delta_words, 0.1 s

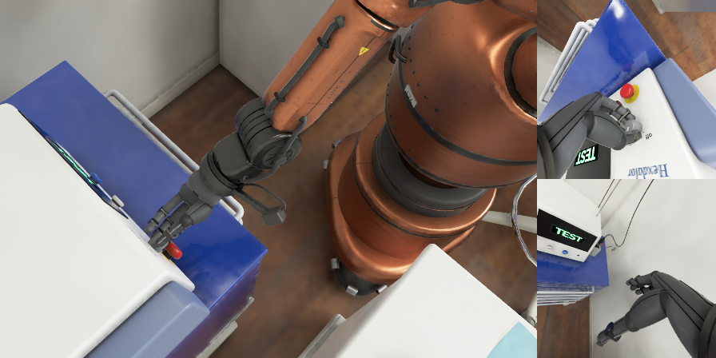R -53 474 566, 0 100 0, -100 0 -3, 81, tips 13 -10 103, 18 89 104, 3 90 105, -11 90 102. L -91 684 219, -69 18 -71, 16 -91 -38, 15, tips 11 -23 104, 17 -50 105, 4 -50 105, -10 -45 102. Camera 1671, 8 90 42, 100 -8 0

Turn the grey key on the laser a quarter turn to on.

R right 0 L right 1 near 1 tipnear 14 cw 3 tipright 15 close 15t503486496i500506498m500503499r500500500
